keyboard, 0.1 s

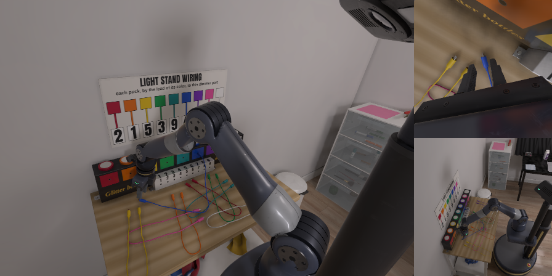R -243 658 675, -20 98 4, 23 0 97, 30. Base. Camera 712, 3 49 87, 100 -5 0

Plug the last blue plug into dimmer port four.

> f2
